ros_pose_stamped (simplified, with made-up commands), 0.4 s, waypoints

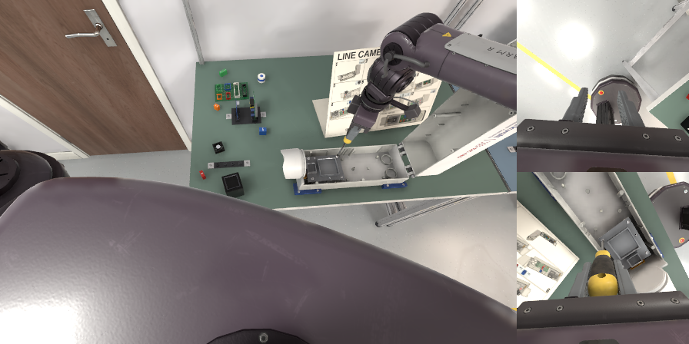R 560 -110 1048, 0 0 -100, -99 12 0, 31. L 108 539 1054, -1 0 -100, 87 -50 0, 44. Base. Head 20 66. Camera 109 24 1600, 38 14 -91, 34 -94 0
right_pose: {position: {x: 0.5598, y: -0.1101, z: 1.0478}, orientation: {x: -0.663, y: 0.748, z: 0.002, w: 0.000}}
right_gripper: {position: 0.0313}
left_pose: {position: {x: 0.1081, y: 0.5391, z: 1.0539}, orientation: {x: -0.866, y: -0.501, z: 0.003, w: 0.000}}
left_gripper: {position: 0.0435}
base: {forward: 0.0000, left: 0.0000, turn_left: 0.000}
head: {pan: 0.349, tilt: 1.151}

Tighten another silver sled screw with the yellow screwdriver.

right_pose: {position: {x: 0.5622, y: -0.1121, z: 1.0451}, orientation: {x: -0.263, y: 0.965, z: 0.001, w: 0.000}}
right_gripper: {position: 0.0000}
left_pose: {position: {x: 0.1083, y: 0.5390, z: 1.0541}, orientation: {x: -0.866, y: -0.501, z: 0.003, w: 0.001}}
base: {forward: 0.0001, left: -0.0001, turn_left: 0.000}
